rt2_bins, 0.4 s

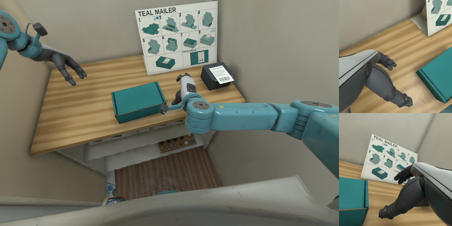R 496 -91 973, 52 23 -82, 83 -37 42, 82, tips 15 -2 125, 21 95 125, 4 95 126. L 578 279 1015, -38 -41 -83, -90 -5 44, 87, tips 15 4 124, 21 -98 126, 5 -98 125. Base. Head -8 57. Camera 123 -10 1396, 55 -8 -83, -14 -99 0

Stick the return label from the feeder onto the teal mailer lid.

0 128 128 128 128 128 128 36 128 128 128 128 128 128 128 128 128 128 128 128 128 128 128 24 128 128 128 128 128 128 128 128 128 124 147 116 128 128
